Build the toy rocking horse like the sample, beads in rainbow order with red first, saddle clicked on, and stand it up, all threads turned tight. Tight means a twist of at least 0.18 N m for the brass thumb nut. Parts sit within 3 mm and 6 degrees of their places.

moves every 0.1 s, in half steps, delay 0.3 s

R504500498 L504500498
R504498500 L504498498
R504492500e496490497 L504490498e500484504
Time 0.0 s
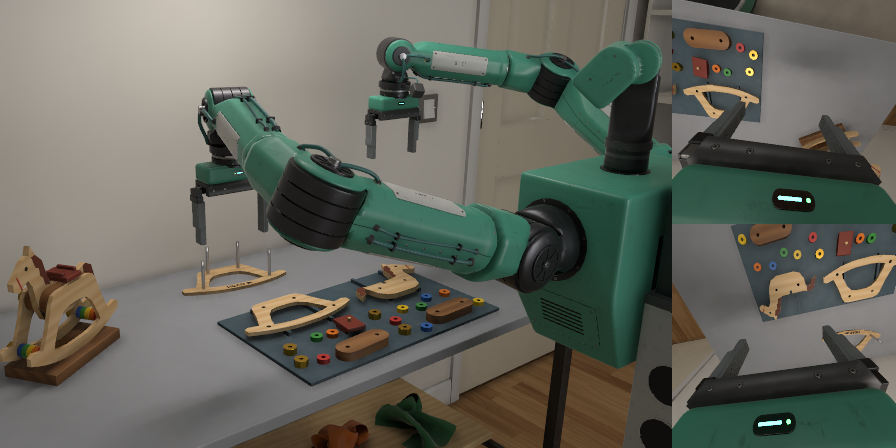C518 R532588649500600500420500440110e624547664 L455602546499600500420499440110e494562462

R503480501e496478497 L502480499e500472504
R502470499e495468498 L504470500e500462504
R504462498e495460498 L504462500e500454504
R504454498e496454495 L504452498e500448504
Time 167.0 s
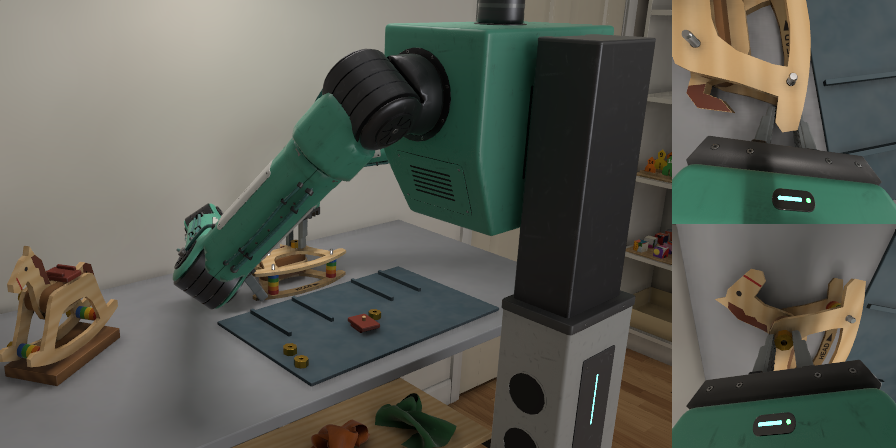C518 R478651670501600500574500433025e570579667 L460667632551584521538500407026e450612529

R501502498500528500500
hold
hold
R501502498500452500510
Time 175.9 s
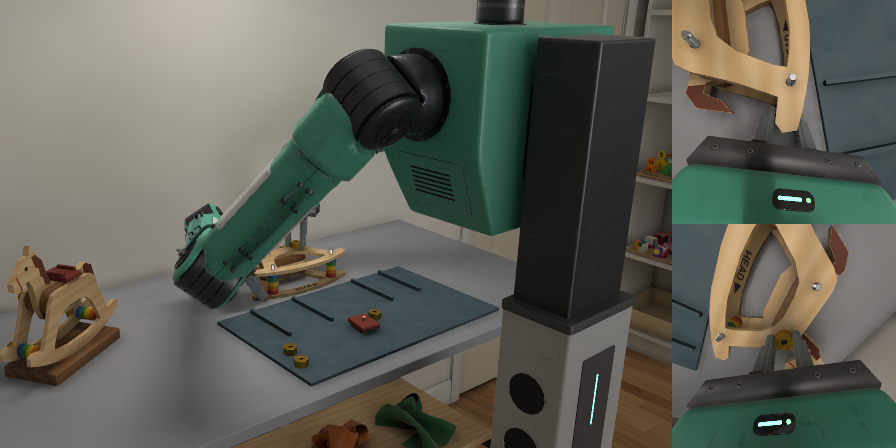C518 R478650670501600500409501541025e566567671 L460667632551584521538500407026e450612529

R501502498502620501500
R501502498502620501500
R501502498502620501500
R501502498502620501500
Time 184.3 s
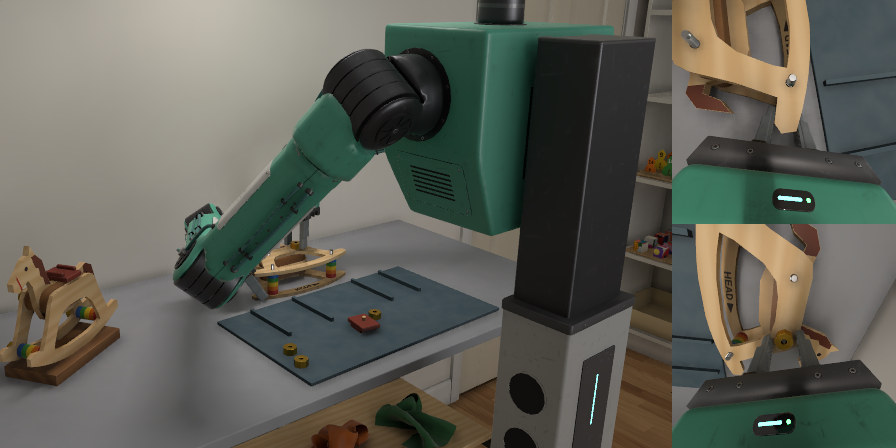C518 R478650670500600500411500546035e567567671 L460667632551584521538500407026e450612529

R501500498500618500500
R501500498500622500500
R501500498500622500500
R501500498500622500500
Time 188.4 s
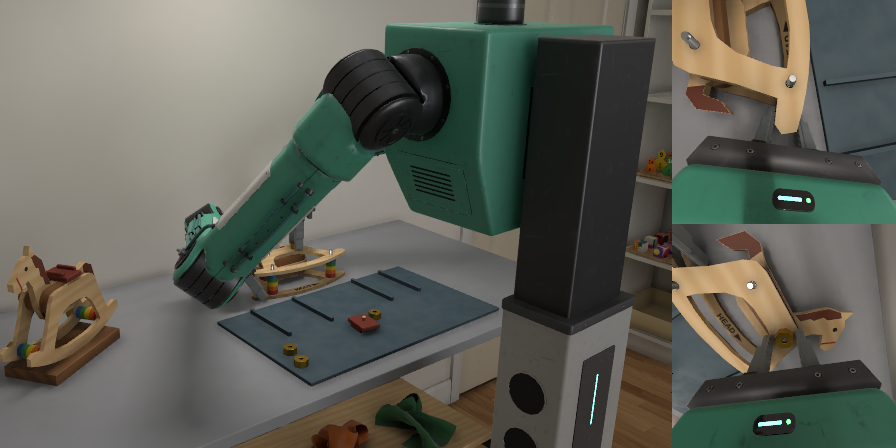C518 R478650670500600500456500590035e567569671 L460667632551584521538500407026e450612529

R503500500500478500486
R503500500500536500500
R503500500500578500500
R501502498500598500500
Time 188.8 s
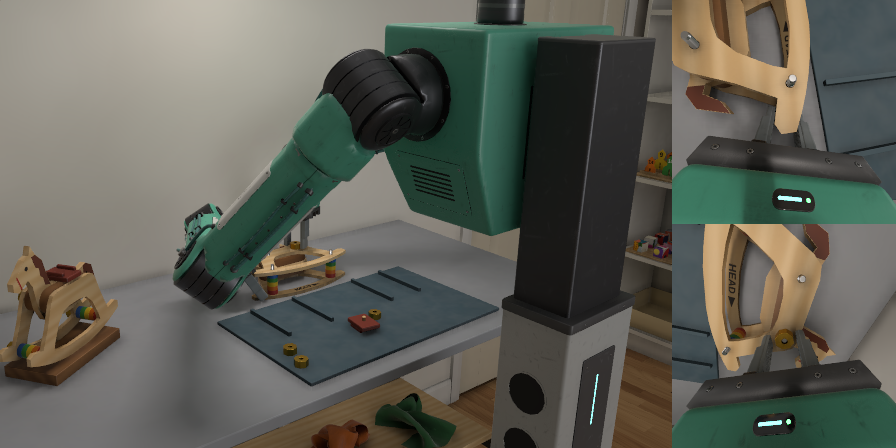C518 R478650670501600500411501545035e566567671 L460667632551584521538500407026e450612529

R501502498502602501500
R501502498502602501500
R501502498502602501500
R501502498500602503492
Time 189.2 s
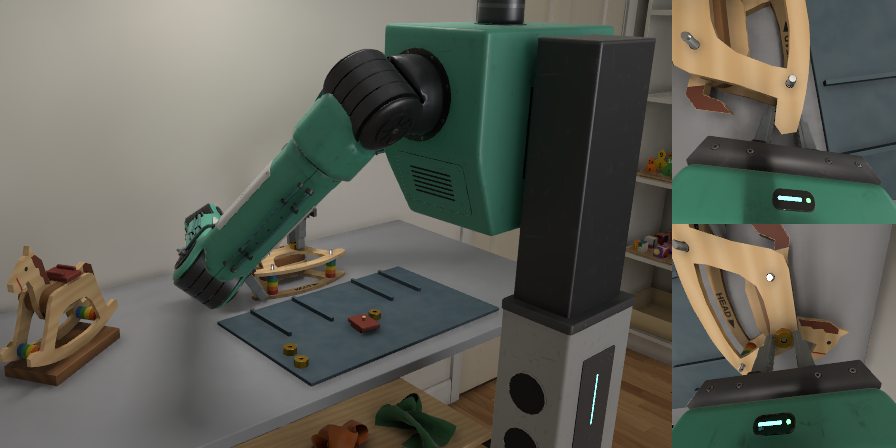C518 R478650671501600500454500589027e567568670 L460667632551584521538500407026e450612529

R501502498500602503500
R501502498500602500500
R501502498500596500500
R503502500500562500500
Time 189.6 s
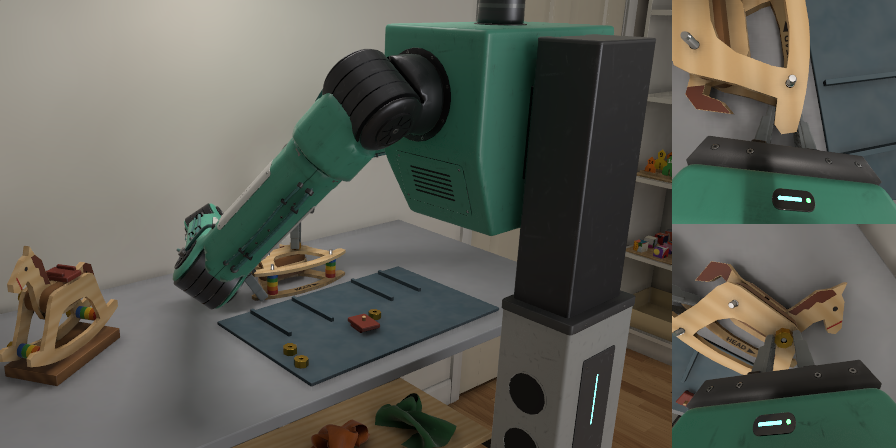C518 R478650670500600500516500599027e567570670 L460667632551584521538500407026e450612529

hold
R502500501500504500500
hold
R502500501500508500500
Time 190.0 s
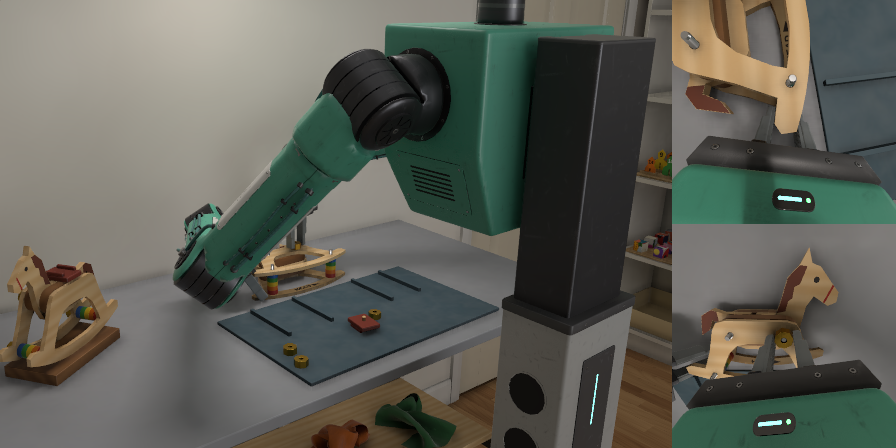C518 R478650670501600500565499576027e568572670 L460667632551584521538500407026e450612529

R501500498502546501500
R501500498502580501500
R501500498500562500500
R503500500500526500500
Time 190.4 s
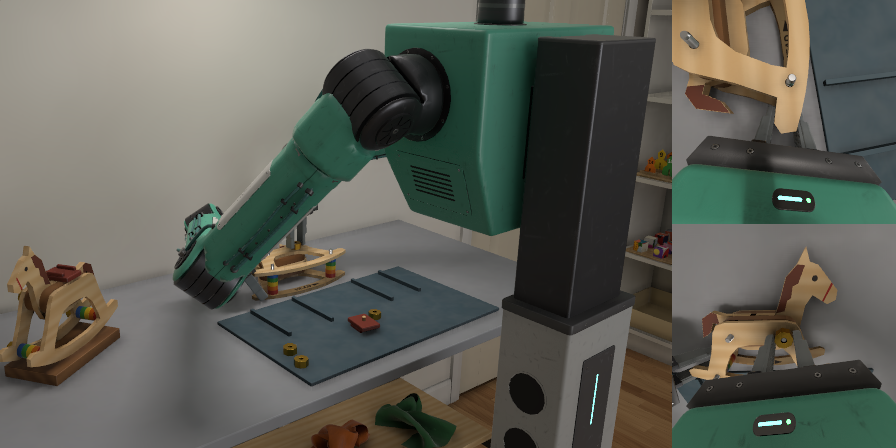C518 R478650670501600500575499566027e568573669 L460667632551584521538500407026e450612529

hold
hold
R503500500500546500500
R503500500500584500500
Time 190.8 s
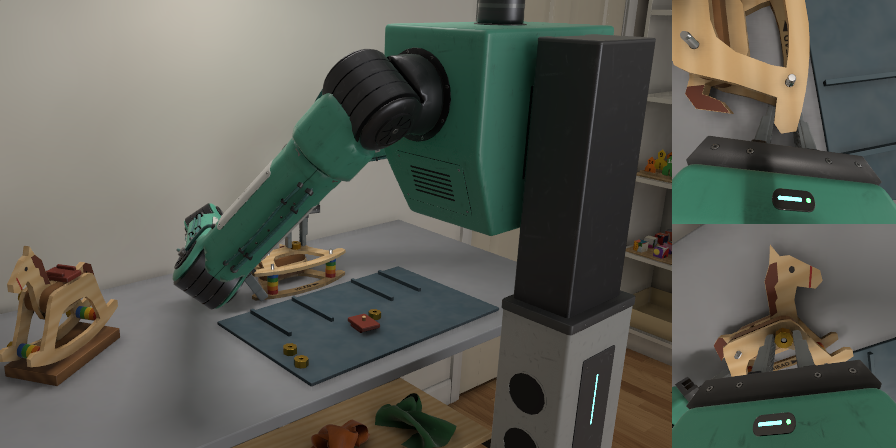C518 R478650670501600500590499543027e568574669 L460667632551584521538500407026e450612529

R501500498500566500500
R501500498502526501500
hold
hold
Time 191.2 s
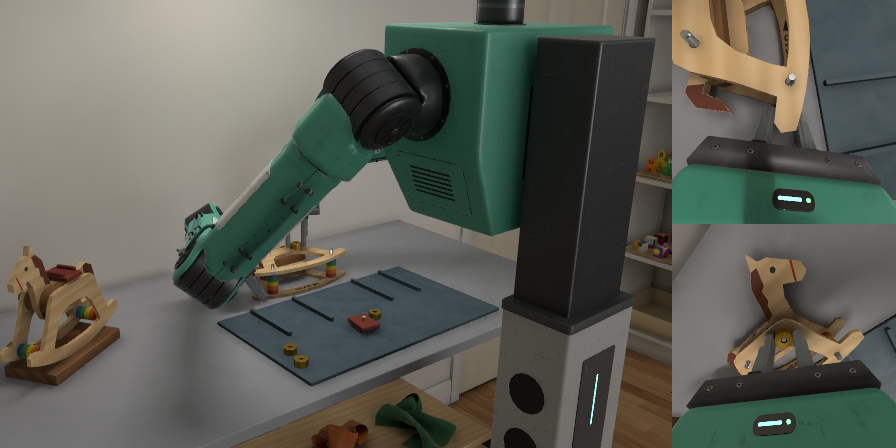C518 R478650670501600500600499506027e569575669 L460667632551584521538500407026e450612529

R501500498500546500500
R501500498500584500500
R501500498500568500500
hold
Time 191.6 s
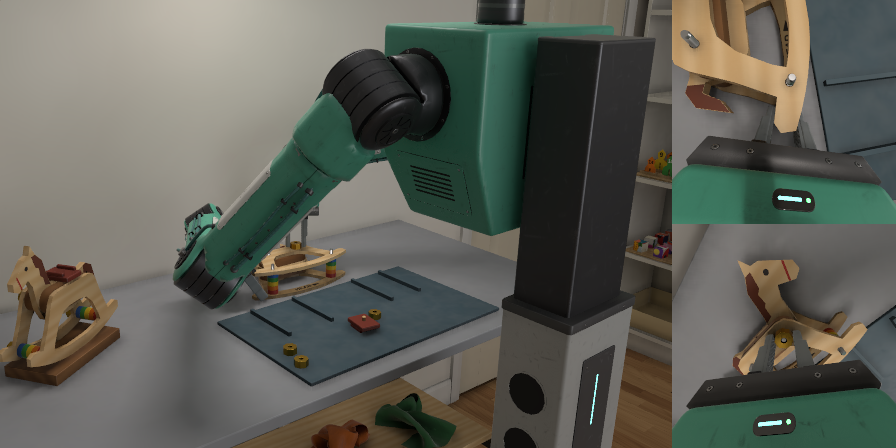C518 R478650670501600501600499501027e569575669 L460667632551584521538500407026e450612529

hold
hold
R503502500500546500500
R503502500499584502500
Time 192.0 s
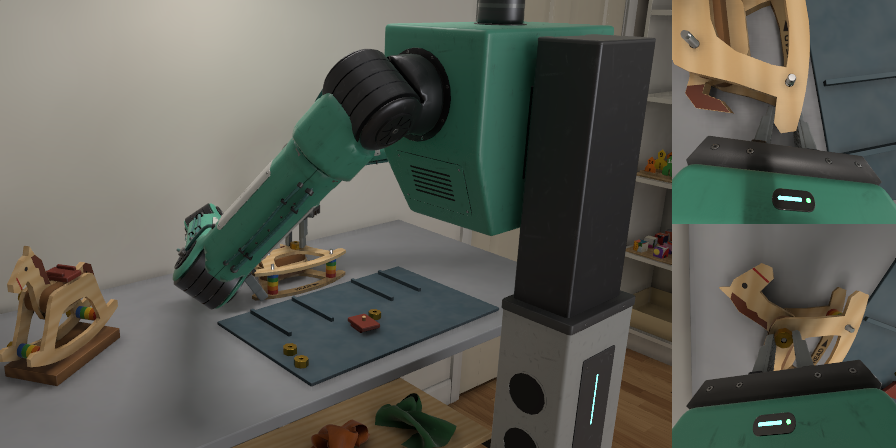C518 R478650670501600500593499463025e569577668 L460667632551584521538500407026e450612529

R503502500500568503500
R503502500502528501500
R501502498501508498504
hold
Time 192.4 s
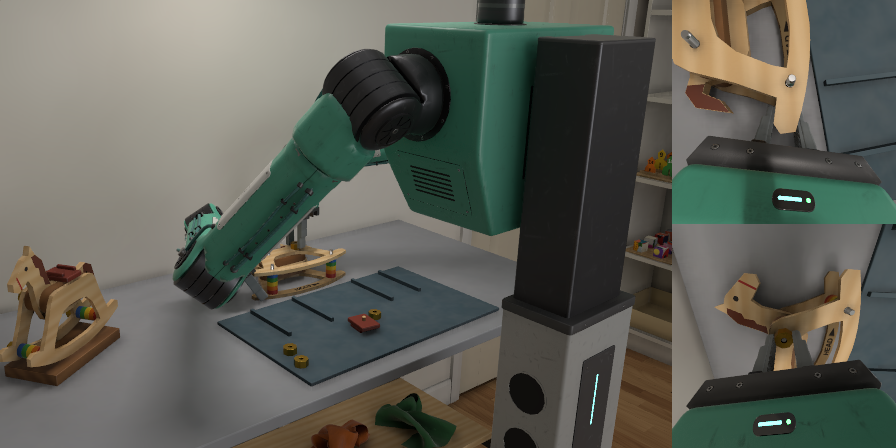C518 R478650670500600500573500431026e570579667 L460667632551584521538500407027e450612529

R500502500500502500500
hold
hold
R501502498500546500500
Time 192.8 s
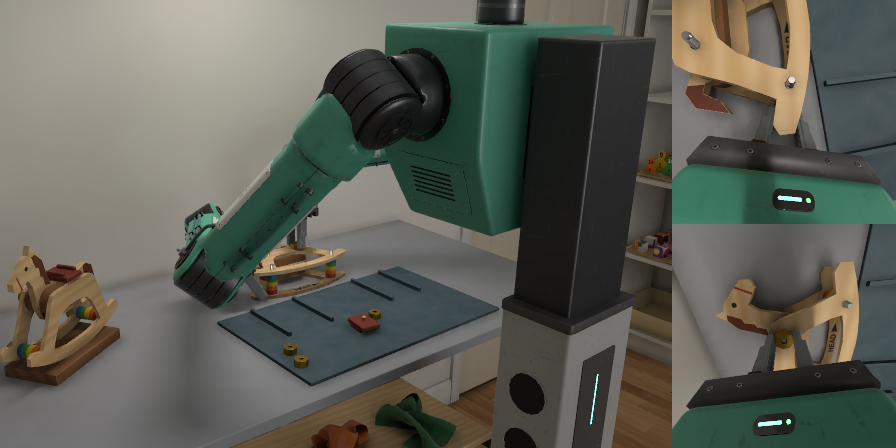C518 R478650670501600500571499429026e569579667 L460667632551584521538500407027e450612529

R501502498502584501500
R501502498500568503500
R500500500499528502490
R502500501500506500490
hold
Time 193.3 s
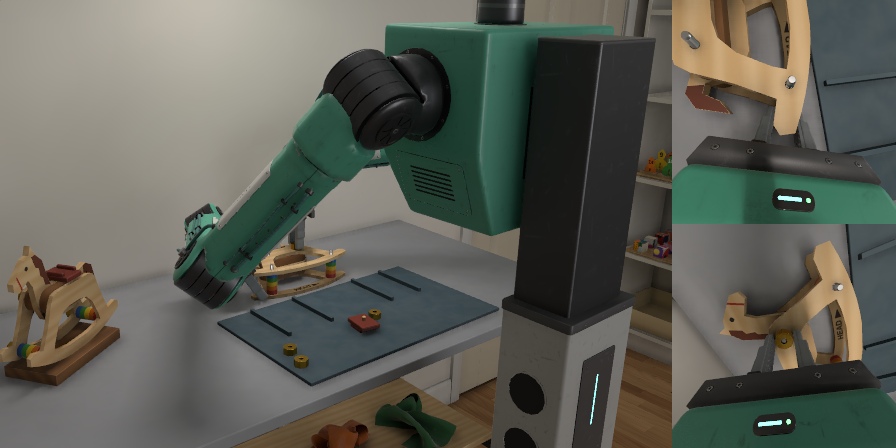C518 R478650670501600500539500408027e570581667 L460667632551584521538500407026e450612529

hold
hold
R501500498500500500510
hold
hold
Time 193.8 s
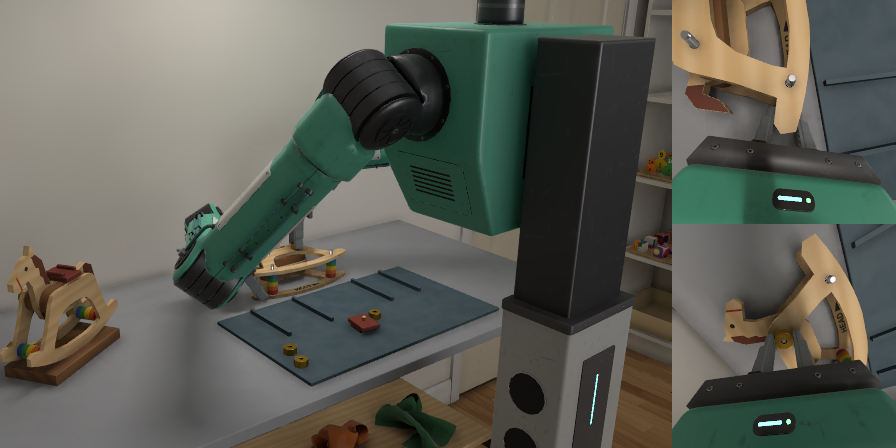C518 R478650670501600500537500407026e570581666 L460667632551584521538500407026e450612529

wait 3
R503490500
R504478498500498500500
R509466489500484500500
R518464476500466500497e515474519
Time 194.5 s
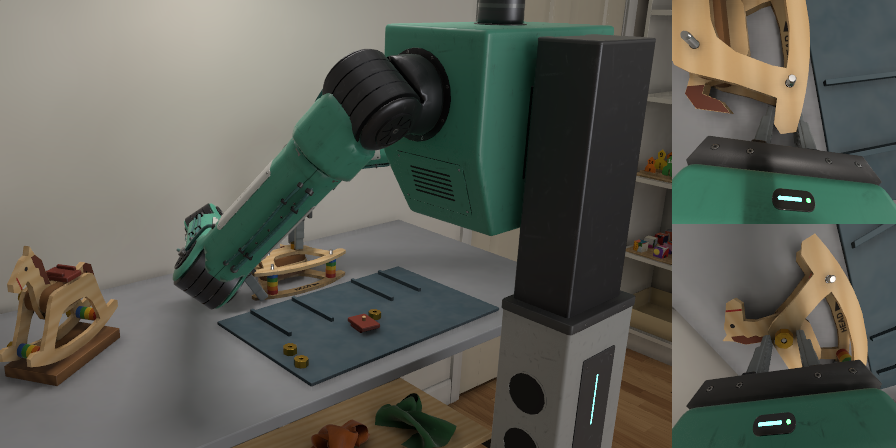C518 R478650670501600500537500407036e570580667 L460667632551584521538500407026e450612529

R530474458500440500500 Le494492505
R541488443500418500500
R544496436500404500500
R545500434500400500500
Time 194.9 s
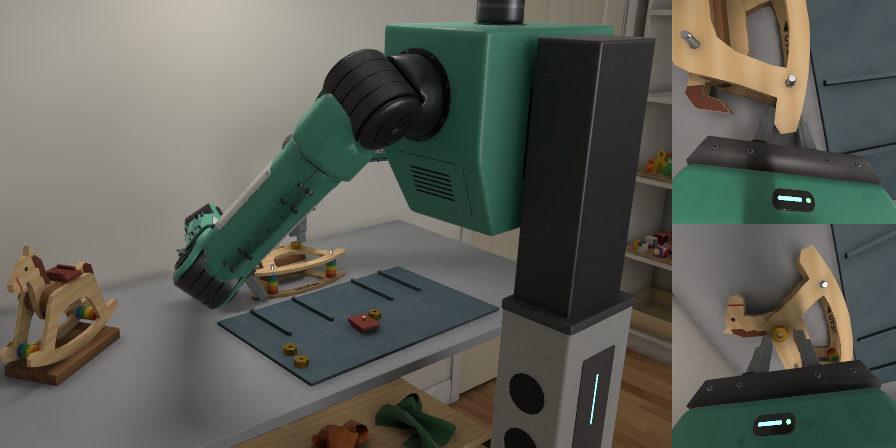C518 R480643667501600500552500415033e573576670 L460667632551584521538500407026e449612529

R547502432498400499500
R548504431498400499500
R548506431498400499500
R548510431498400499500
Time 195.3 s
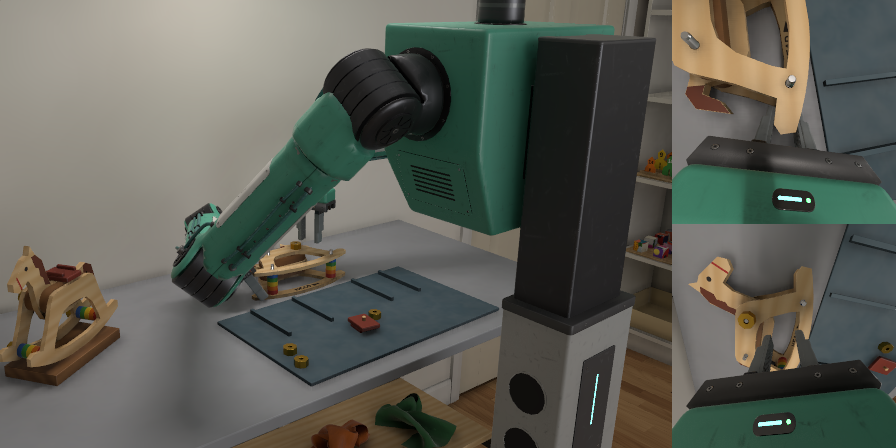C518 R489642654500600501594500467033e580575673 L460667632551584521538500407026e449611529

R547516432500400500500
R547520432500398500500e505488506
R548522431498398499500e498484506
R548522431498400499500
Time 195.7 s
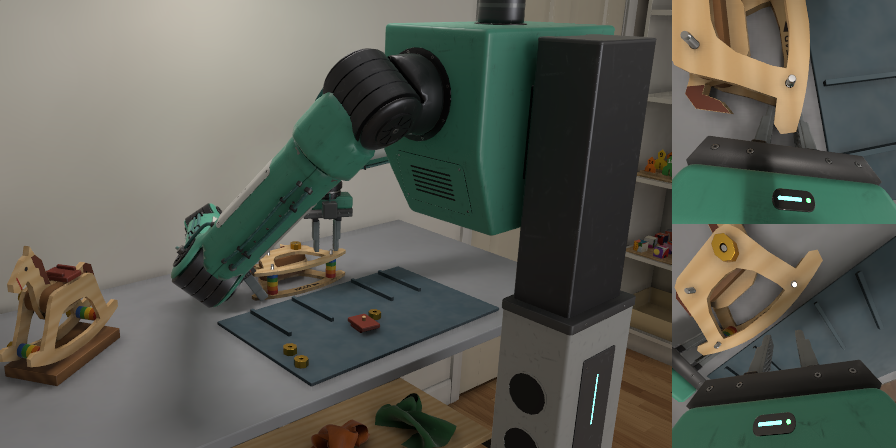C518 R499644640501600500593499538033e584573675 L460667632551584521538500407026e449611529

R545522431500400500500
R545522431500400500500
R548522431500398500500
R547522432498400499500
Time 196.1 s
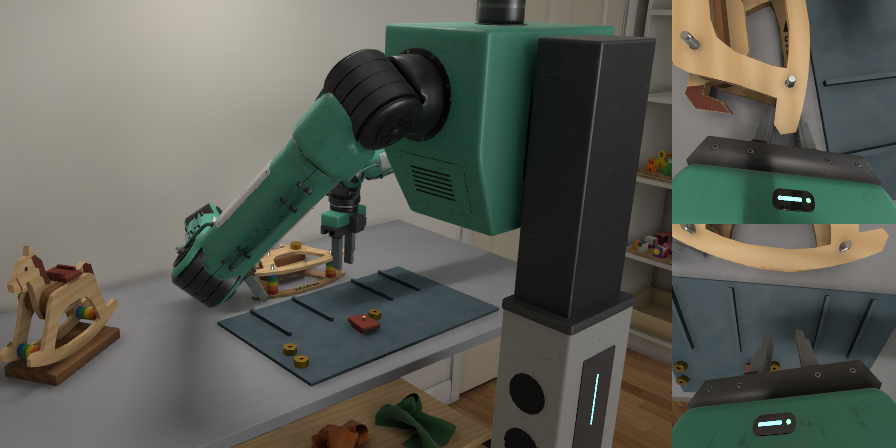C518 R508648628501600500552500586033e584572676 L460667632551584521538500407026e449611529

R545522434498404499500e472486497
R542520439500410500500e468484496
R534516453500430500500
R522510469500456500500
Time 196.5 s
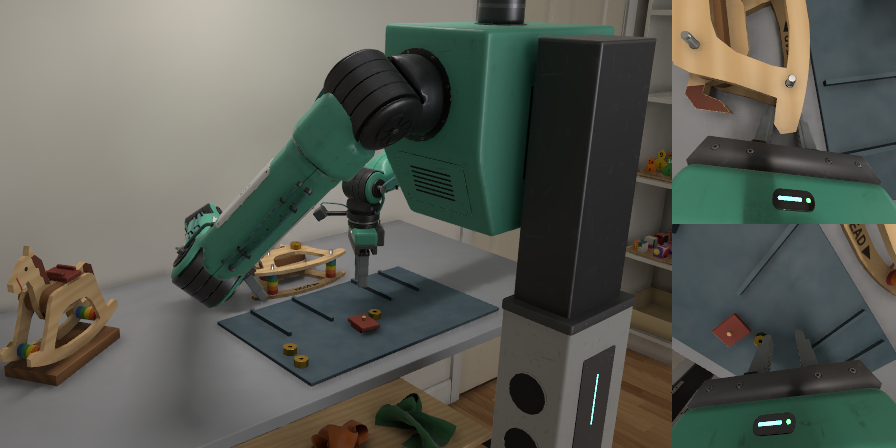C518 R518652612501600500473500596033e579571675 L460667632551584521538500407026e449611529

R511506486500478500500
hold
hold
hold
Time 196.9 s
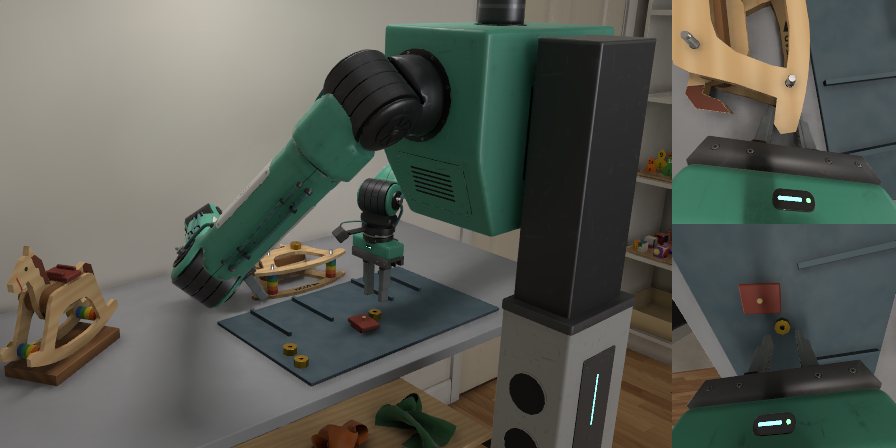C518 R524655603500600500434500575033e575570674 L460667632551584521538500407026e449612529

hold
hold
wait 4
R501502498
hold
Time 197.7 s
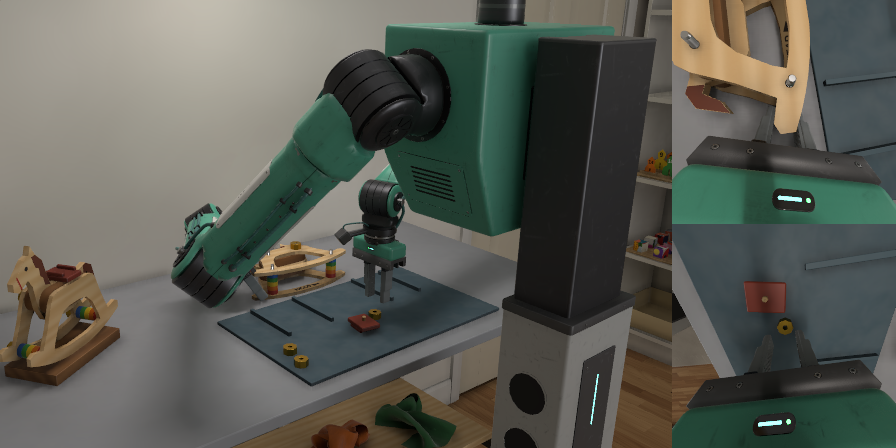C518 R524655603501600500433500574033e575570674 L460667632551584521538500407026e449612529

hold
R500510500500492500500
R498518499500480500500
R496530499500472500500
R494538498500472500500
R498540499500480500500
R500536500500490500500
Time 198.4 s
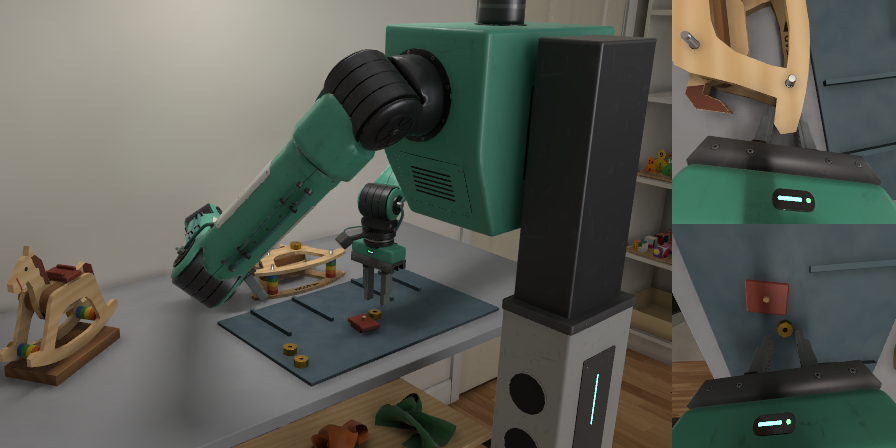C518 R524658603501600500425500566033e573570673 L460667632551584521538500407026e449612529

R501528498
R502518497
R501508498
hold
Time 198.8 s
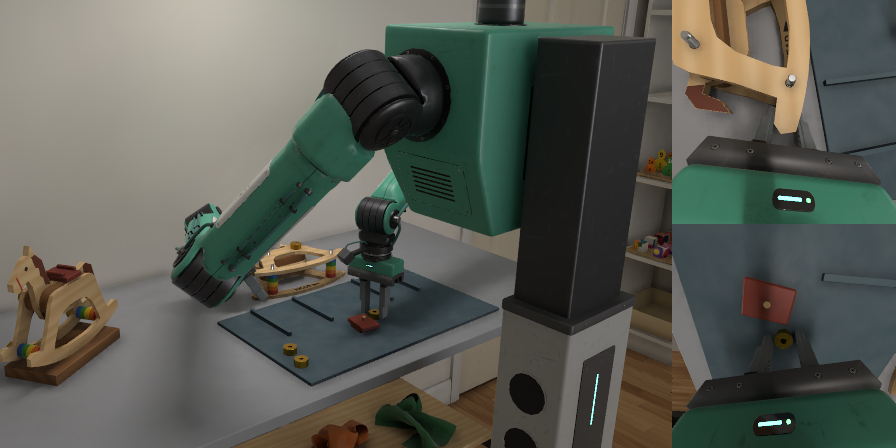C518 R523665603501600500419501559033e572572671 L460667632551584521538500407026e449612529

hold
R502502501
R502500501500500500482
hold
R501500498
hold
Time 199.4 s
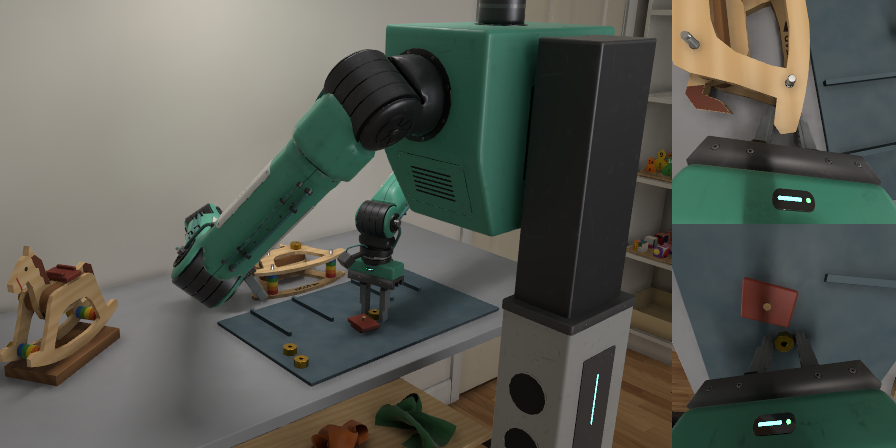C518 R523666603501600500419501559033e572574671 L460667632551584521538500407026e449612529

hold
hold
R501488498
R502472501500498500500
R496458512500488500500e498454516
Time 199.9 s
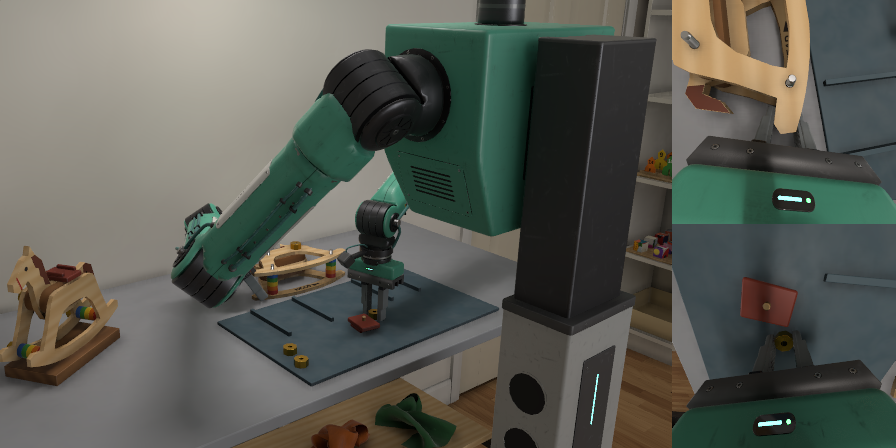C518 R523666603501600500419501559025e572573671 L460667632551584521538500407026e449612529

R491452526500476500500e498442519
R480456545500458500500e499428522
R474466561500442500500
R468474571500434500500
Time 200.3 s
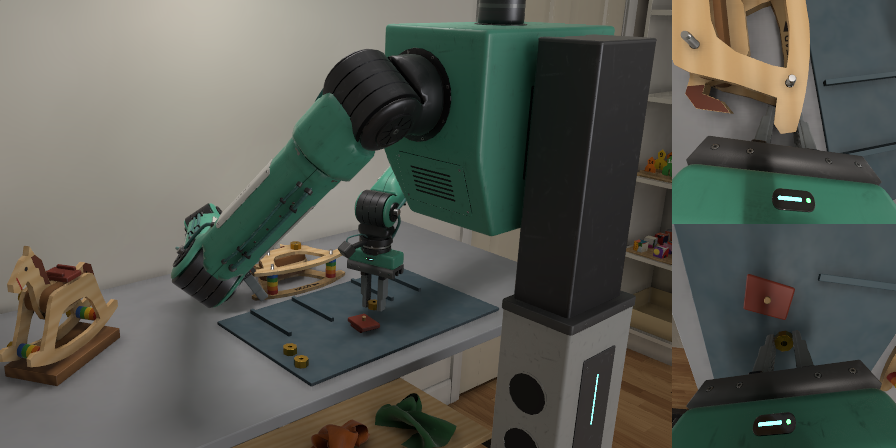C518 R522658606501600500414501552025e572566673 L460667632551584521538500407026e449611529

R467478573500430500500
R467478573500428500500
R467478573500428500500
R468478574500430500500
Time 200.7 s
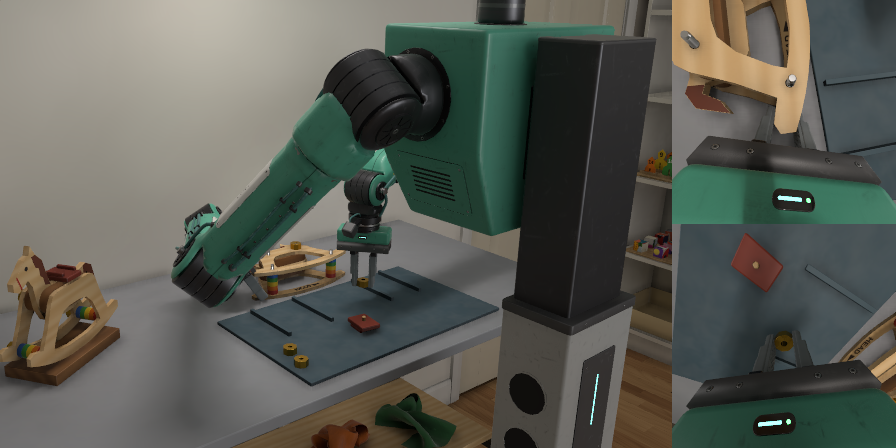C518 R515652620501600500400501509025e573553677 L460667632551584521538500407026e449611529

R467480576502430501500
R466480574502428501500
R467484573500428500500
R467490573500428500500
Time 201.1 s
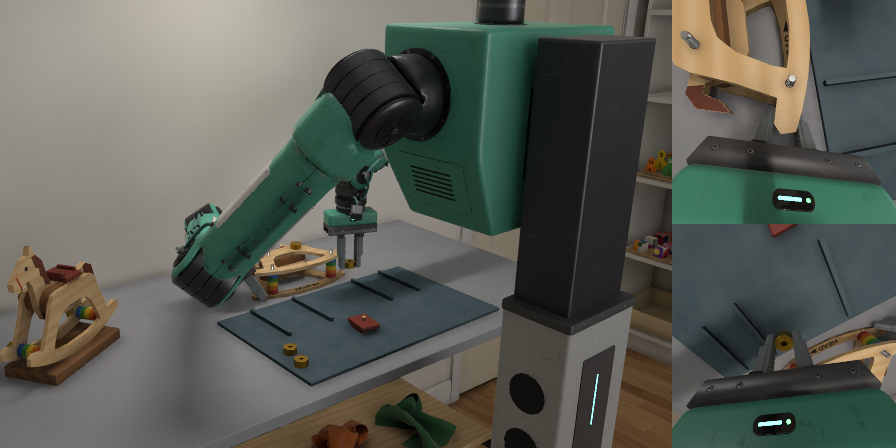C518 R509648633501600500406501465025e574546678 L460667632551584521538500407026e449611529

R467498573502428501500
R468502571502430501500
R472504567501436498500
R479504550501450498500e486498495
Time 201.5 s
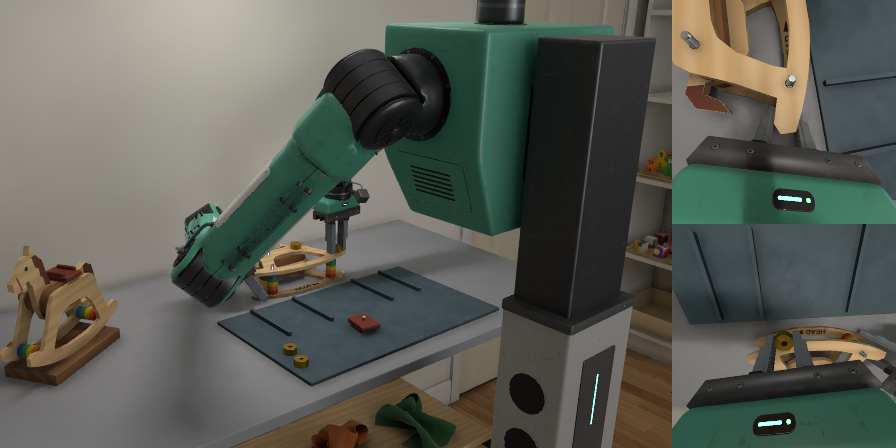C518 R501645651500600500441500420025e575542679 L460667632551584521538500407026e449611529

R487504530502468501500e488500496
R495502514502484501500
hold
hold
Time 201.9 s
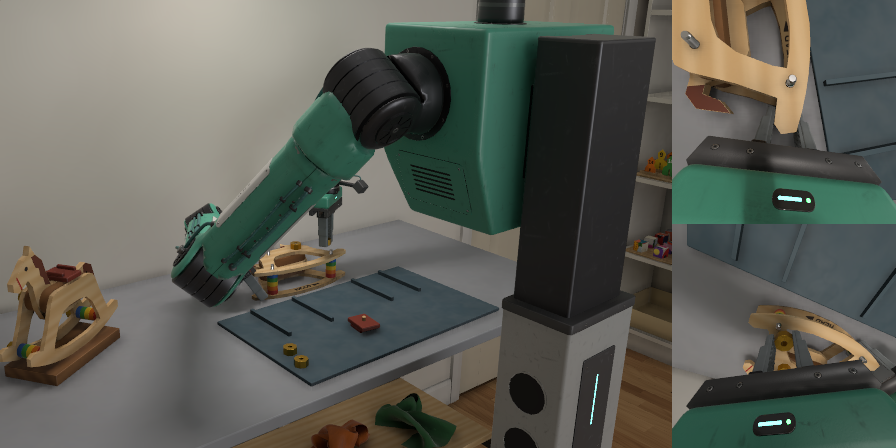C518 R496645661501600500471500404025e573542678 L460667632551584521538500407026e449611529

R501500498
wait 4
R504502498
R508502496
R514502495500498500500
R516502495
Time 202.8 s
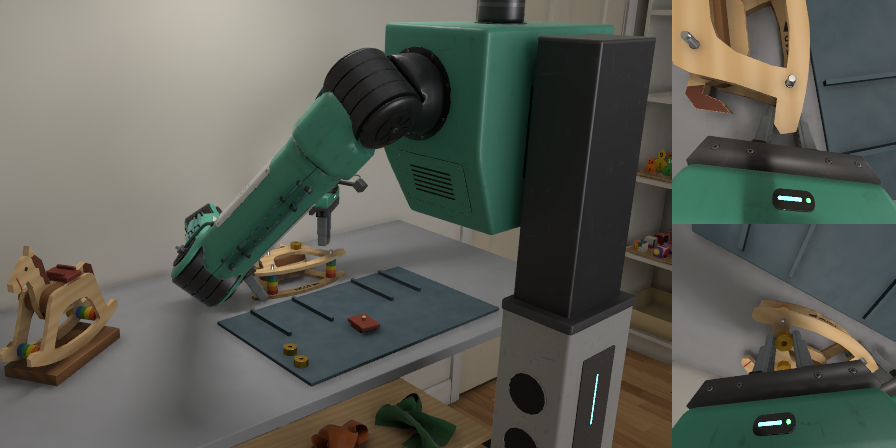C518 R496646663501600500475500403025e573542678 L460667632551584521538500407026e449611529

R518504493
R516506492499500502500
R511512496
R507516498
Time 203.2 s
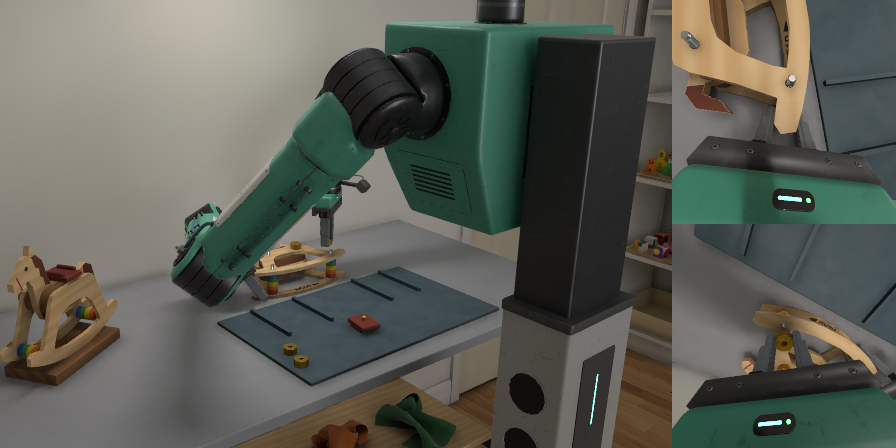C518 R498646662501600500476500403025e575542679 L460667632551584521538500407026e449611529

R504520498
R501518498
R500514500
R500510500
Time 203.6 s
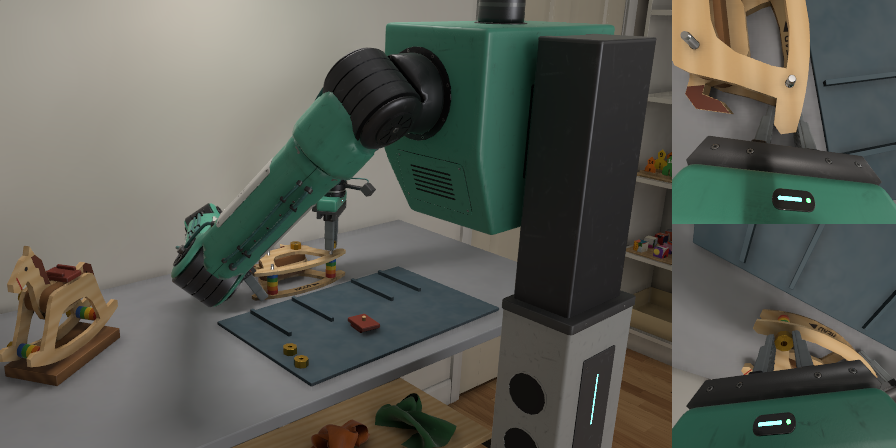C518 R500648661500600499476500403025e576544679 L460667632551584521538500407026e449611529

hold
hold
R501506498500550500500
R501506498500600500500
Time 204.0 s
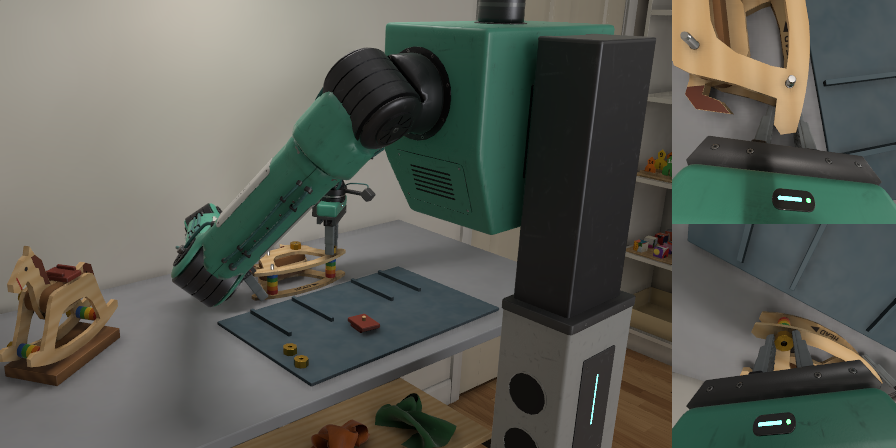C518 R500651661500600500476500403025e575545679 L460667632551584521538500407026e449611529

R501506498500620500500e500500500
R501506498500618500500
R501506498500620500500
R503506500500620500500
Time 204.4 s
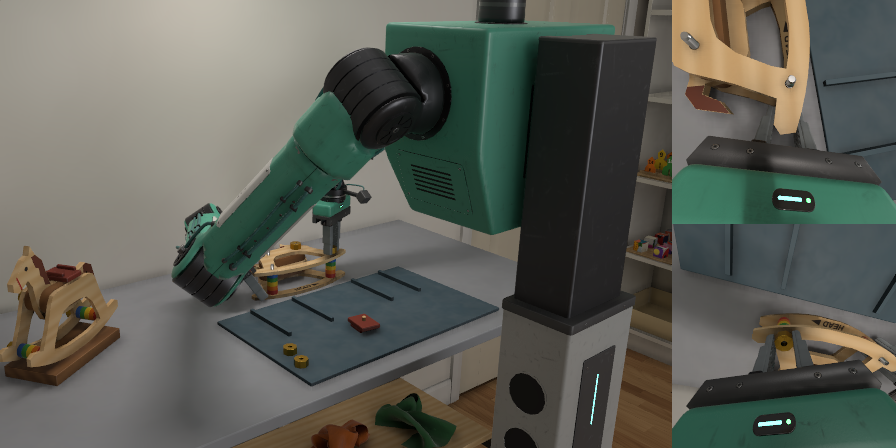C518 R500651661500600500437500423025e576546679 L460667632551584521538500407026e449611529

R503506500500618500500e500500500
R503506500500618500500
R503506500500620500500
R503506500500620500500
